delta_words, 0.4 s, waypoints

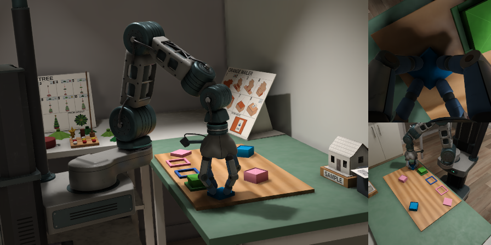R 76 495 1392, 0 100 0, 82 0 57, 37, tips 0 -27 157, 28 0 158, 0 29 157, -28 0 158. Base. Camera 535, -1 21 98, 100 6 0

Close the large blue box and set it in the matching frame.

R up 2 tipaway 0 close 15t500504500i495500498m500495499r506500498 B500500500
